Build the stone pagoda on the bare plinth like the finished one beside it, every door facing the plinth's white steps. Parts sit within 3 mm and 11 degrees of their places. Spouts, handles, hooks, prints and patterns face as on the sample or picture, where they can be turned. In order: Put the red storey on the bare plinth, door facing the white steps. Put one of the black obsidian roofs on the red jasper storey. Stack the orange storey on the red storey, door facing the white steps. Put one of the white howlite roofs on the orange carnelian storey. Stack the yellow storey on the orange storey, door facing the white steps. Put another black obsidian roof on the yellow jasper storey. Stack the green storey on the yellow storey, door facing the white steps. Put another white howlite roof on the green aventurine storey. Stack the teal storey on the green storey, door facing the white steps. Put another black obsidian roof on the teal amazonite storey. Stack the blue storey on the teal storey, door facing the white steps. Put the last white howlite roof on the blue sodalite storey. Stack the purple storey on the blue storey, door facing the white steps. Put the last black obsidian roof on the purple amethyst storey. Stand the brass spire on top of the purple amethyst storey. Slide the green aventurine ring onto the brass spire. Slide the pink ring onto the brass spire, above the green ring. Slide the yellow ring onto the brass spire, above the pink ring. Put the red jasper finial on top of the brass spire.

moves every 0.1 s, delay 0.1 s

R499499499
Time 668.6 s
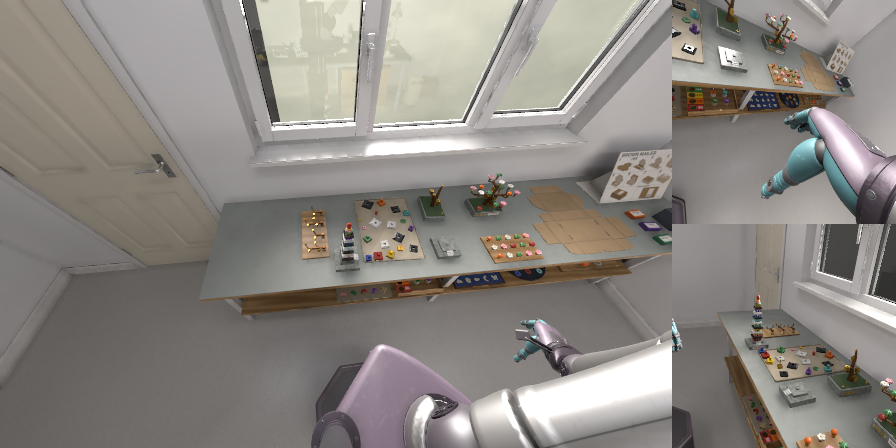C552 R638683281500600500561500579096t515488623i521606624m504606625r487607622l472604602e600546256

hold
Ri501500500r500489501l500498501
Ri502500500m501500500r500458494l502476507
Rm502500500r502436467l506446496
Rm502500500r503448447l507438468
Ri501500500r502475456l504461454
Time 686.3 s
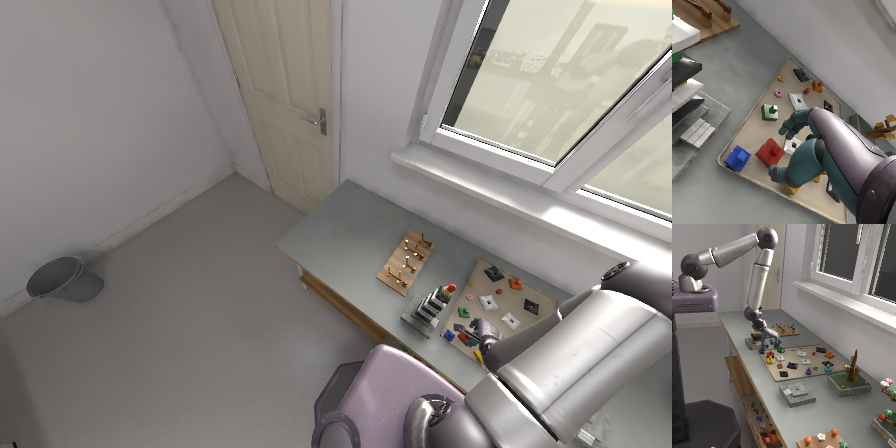C552 R618713291500600500562500578050t515514624i524579625m507579625r490540566l479539560e612574277

R501496501501467500500
R500498500501462500500
R500498499500461500500
R500499499500462500500
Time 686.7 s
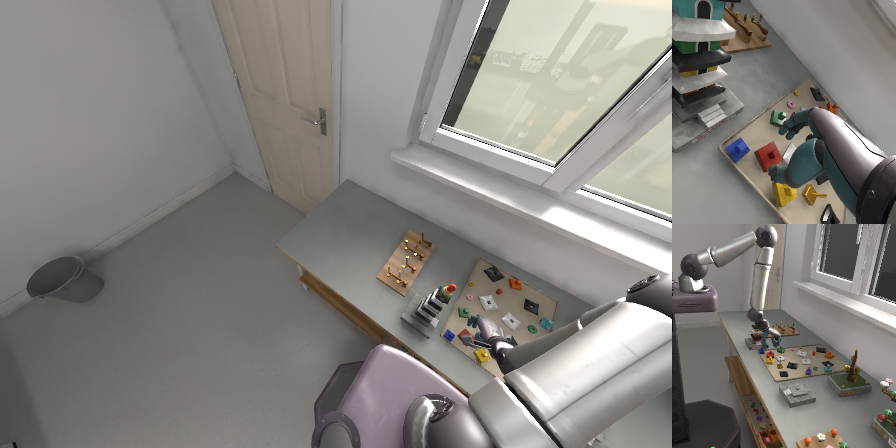C552 R618712291500600500529500596050t515514624i524579625m507579625r490540566l479539560e616573269

R501499499500464500500
R500500499500464500500
R500500499500463500500
R499501499500460500500
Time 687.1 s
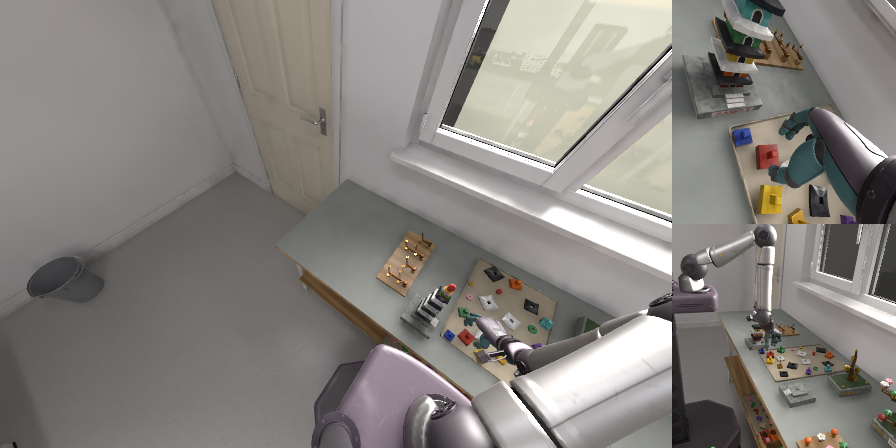C552 R618712291500600500494500600050t515514624i524579625m507579625r490540566l479539560e617572266

R499501499500459500500
R499503499500465501500
R500504499499474501500
R500506499499485501500
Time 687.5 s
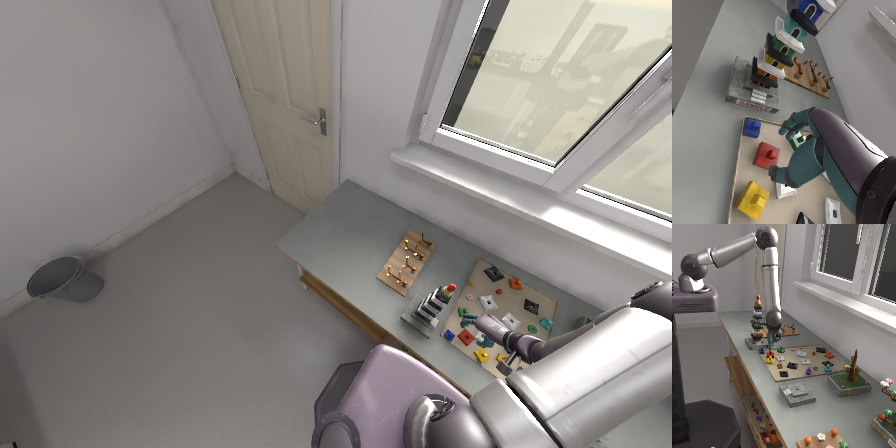C552 R618713291500600500450500587050t515514624i524579625m507579625r490540566l479539560e616575271

R500507499500493500500
hold
hold
R499501500
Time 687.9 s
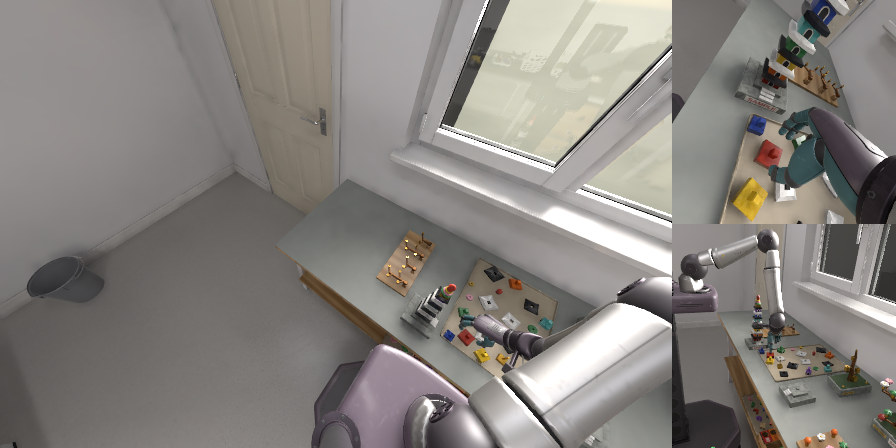C552 R618714291500600500445500584050t515514624i524579625m507579625r490540566l479539560e616578272

hold
hold
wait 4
R500505498
R500511498500501500500
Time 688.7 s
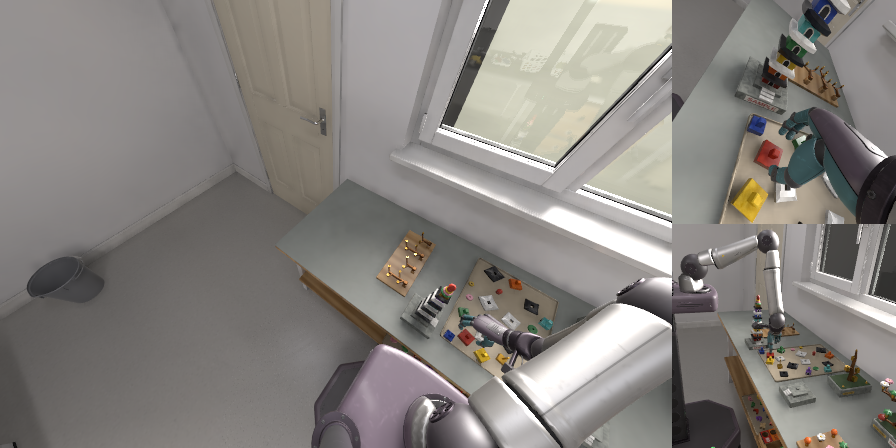C552 R618715291500600500445500584050t515514624i524579625m507579625r490540566l479539560e617578272

R499519497
R499523498t500505500i500495500m500495500
R499521498
R500516499i500495500
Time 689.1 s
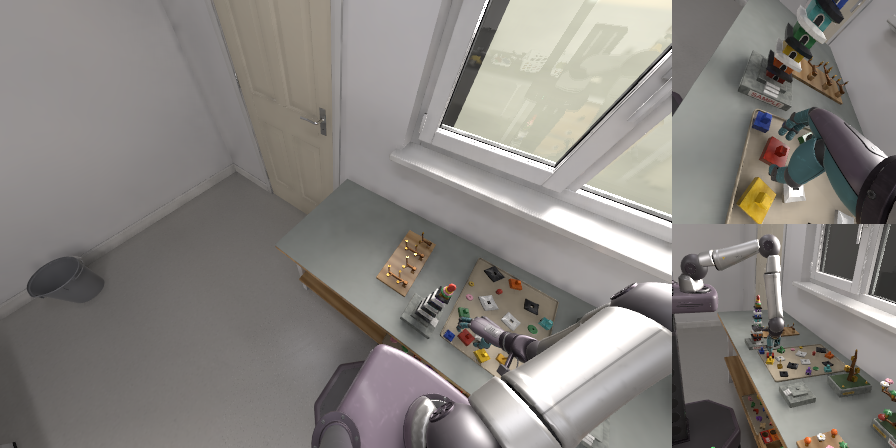C552 R618722291500600500446500584044t515517624i524576625m506576625r490540566l479539560e619584272

Rt500504500i500495500m500496500
Ri500495500m500496500
Rt500499500i500501500m500495500
Rt500505499i500498499m500498499r500500499l500500499
Rt501513498i499494499m500496498r500500497l500500498
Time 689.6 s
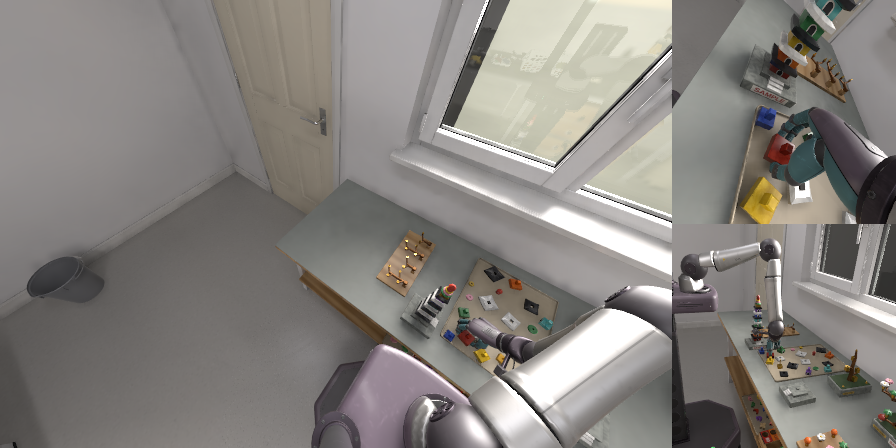C552 R618724291500600500446500584040t515518624i524573625m507572625r490540566l479539560e620586272

Rt502520496i499491498m499493497l501500497
R499495499r500500497
R499489500i499491498m499491498r500500497l501501497
R499479500r500500497
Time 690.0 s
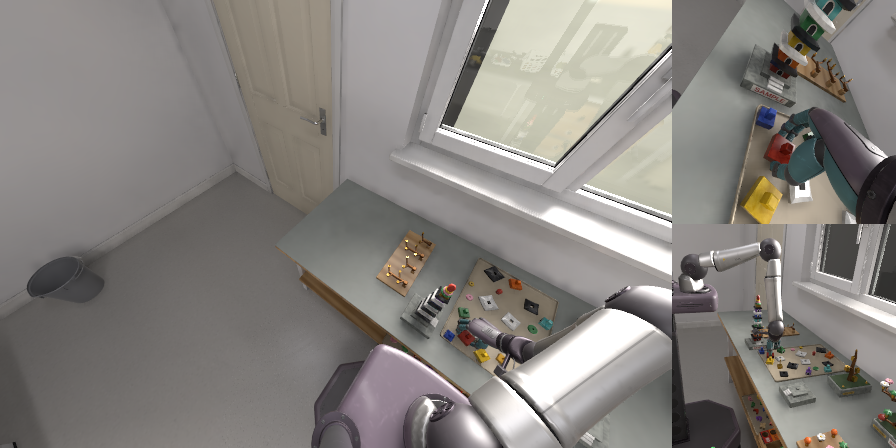C552 R618723291500600500446500584037t515520624i524572625m506572625r490540562l479539556e619585272

R499472500t501518496r500500497l500500498
R499472499m500492498r500500497l500500498
R499477499
R500486499r500501497l500501498
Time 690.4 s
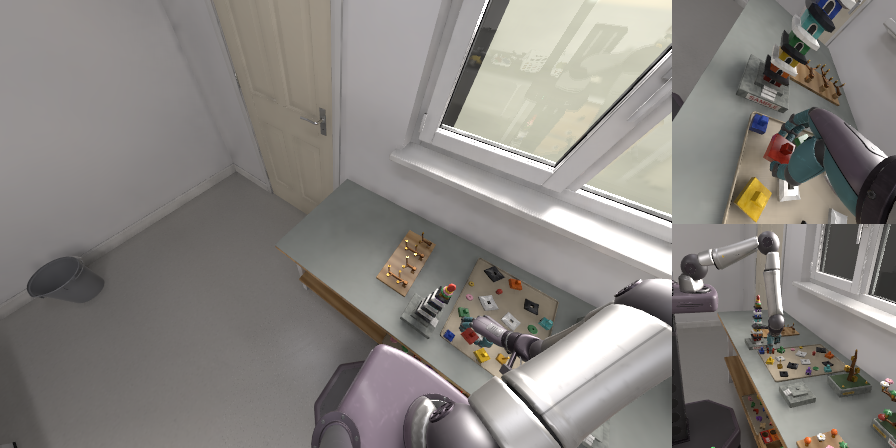C552 R618715291500600500446500584037t515520624i524572625m506572625r490540559l479540554e617578272

R500492500
hold
Rr500501499l500501499
hold
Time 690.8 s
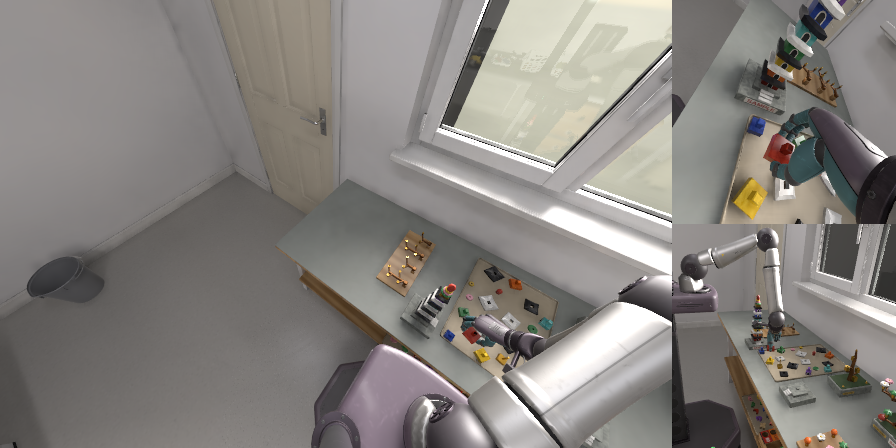C552 R618713291500600500446500584037t515520624i524572625m506572625r490541557l478541552e616576272

hold
R502494497r499501499l500501499
R505487494500501500500
R514481486500504500500
R522479479500510500500
R527482475500520500500
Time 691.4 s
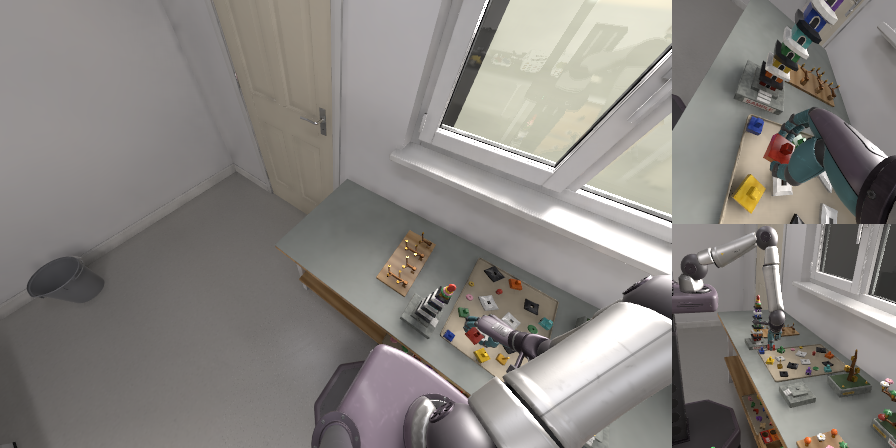C552 R620710289500600500447500585037t515520624i524572625m506572625r490542556l478542551e615574271

R526486476500529500500
R523490479500536500500
R519492482500540500500
R517494484500541500500
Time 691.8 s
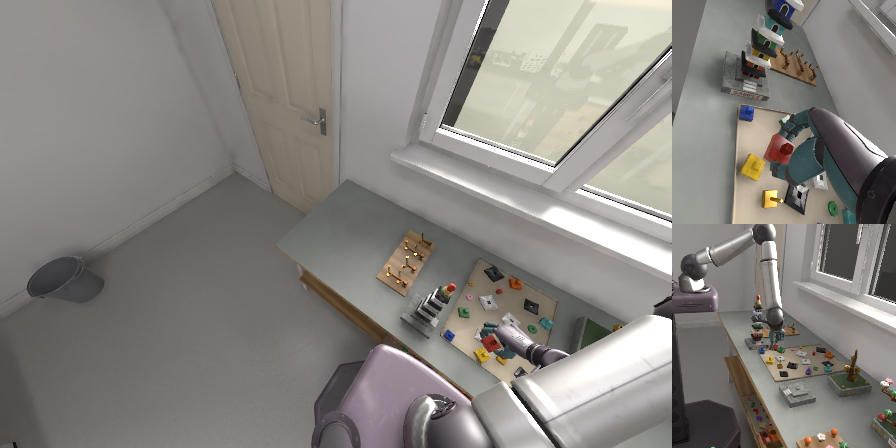C552 R628705282500600500472500596037t515520624i524572625m506572625r490542556l478542551e616569264

R516495484500541500500
R516496484499541500500t500518496r500501500
R516496484499541500500
R516496484499540500500
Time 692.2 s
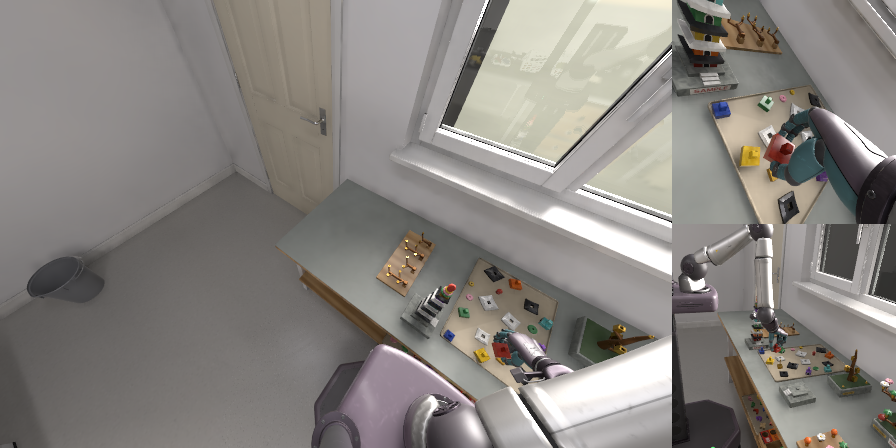C552 R635703277499600500523500597037t515520624i524572625m506572625r490543556l478542551e617565257

R516497484500540500500
R516497484500541499500
R516497484500541499500
R516496484499541499500
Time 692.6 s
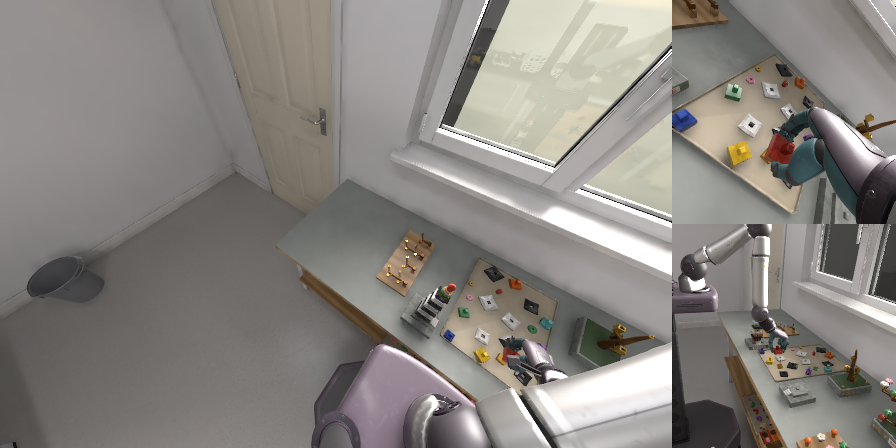C552 R640702272499600500563500577037t514520624i524572625m506572625r490543556l478542551e615564258

R516496484499541500500
R516496485499541500500
R516497485500541500500
R516497485500541500500
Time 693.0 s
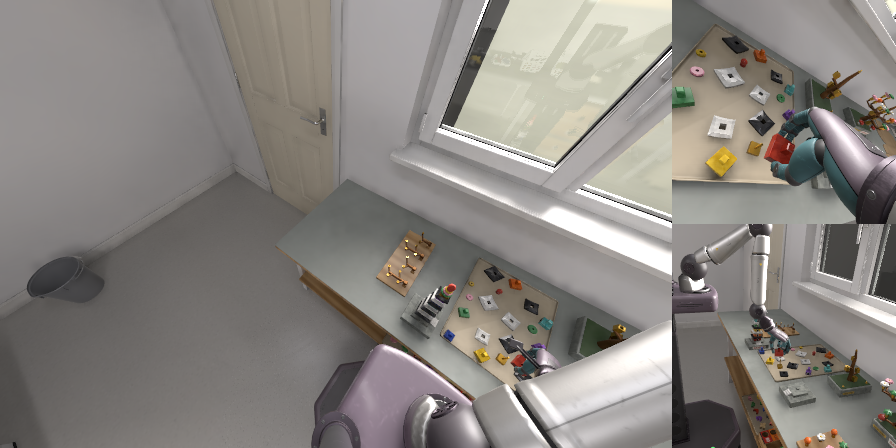C552 R645702267499600500591501542037t514520624i524572625m506572625r490543556l478542551e612563265

R516497485500541500500
R516497485500541500500
R516497485499541499500
R516497485499541499500
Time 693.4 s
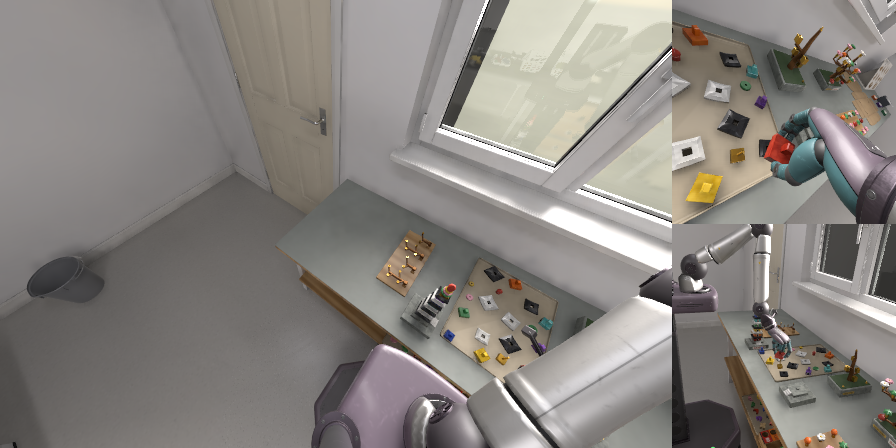C552 R651701262499600500600501497037t514520624i524572625m506572625r490543556l478542551e606564275

R516497485499541500500
R516497486500541500500
R517497486500541500500
R518497488500540499500e447570573
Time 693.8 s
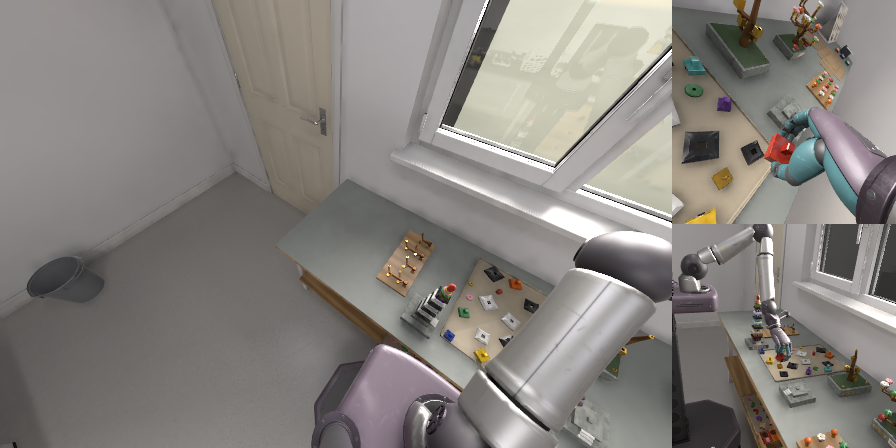C552 R655701257498600500591502458037t514520624i524572625m506572625r490543556l478542551e599569288

R519496489500540499500t502518496m500491497e451581563
R519495489500540499500e464581545
R518495487499540500500
R517497486499540500500
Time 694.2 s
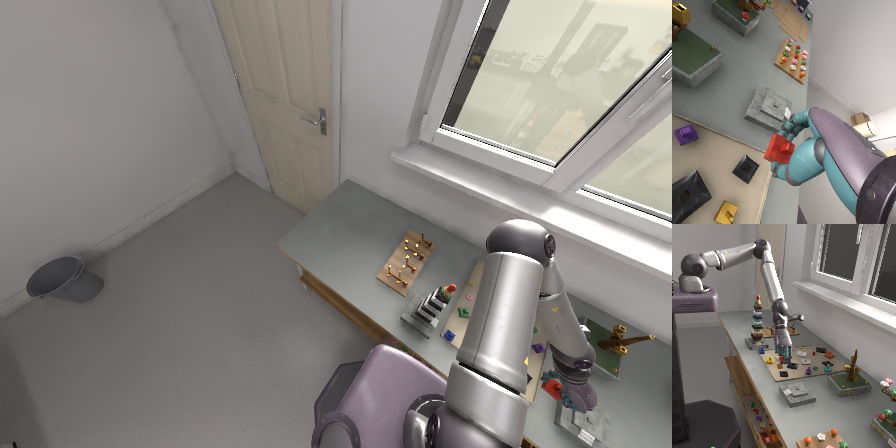C552 R661700252499600501563502422037t514520624i524572625m506572625r490543556l478542551e585591308

R516498485499541500500
R516499484500541500500
R516499484500541500500
R516500483500541500500
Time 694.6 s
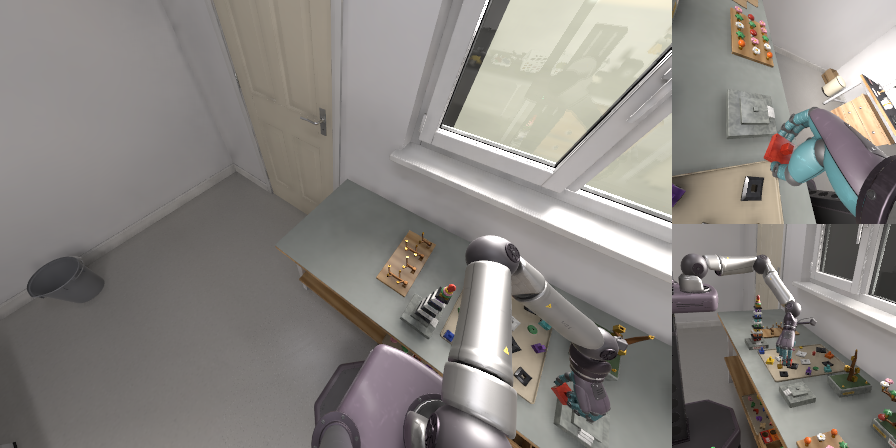C552 R666699248500600501523501403037t514520624i524572625m506572625r490543556l478542551e586609310

R516501483500541501500
R517502483500541501500e545516466
R519502481500541501500e547517460
R523505478500537500500e550515453
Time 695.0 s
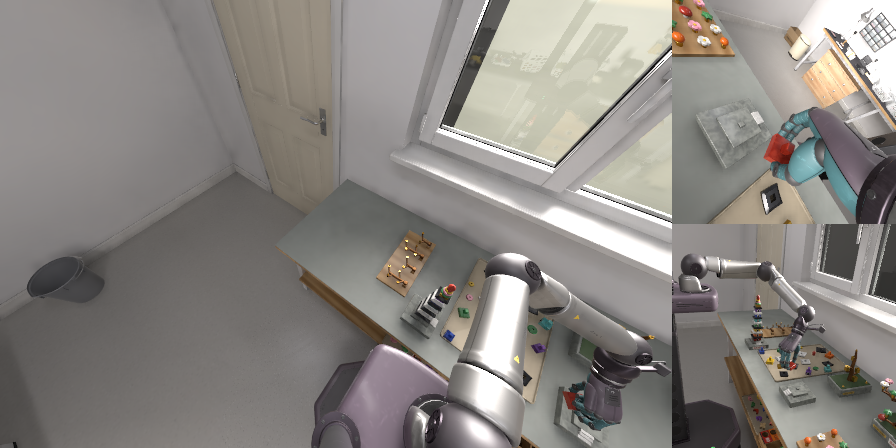C552 R672700243500600501477501403037t514520624i524572625m506572625r490543556l478542551e599615302

R527508475501532500500e549515447
R526513475501522500500
R521516478
R514515485
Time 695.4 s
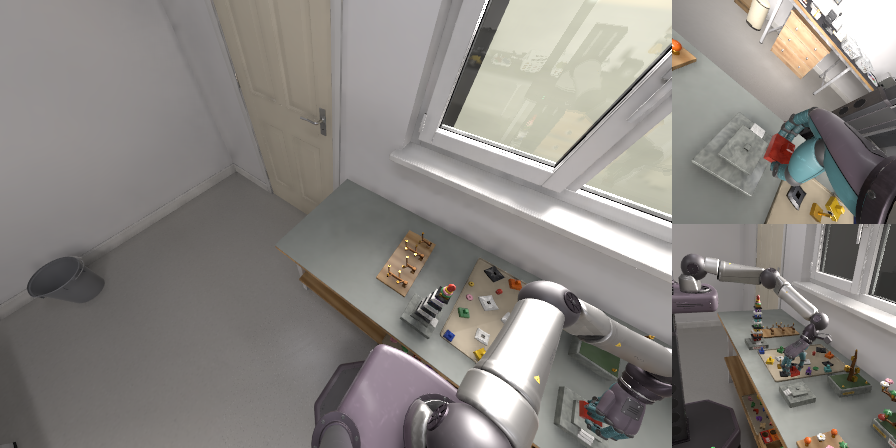C552 R680702236500600501443501418037t514520624i524572625m506572625r490543556l478542551e614620286

R508511491
R504506496
Rt503518496
hold
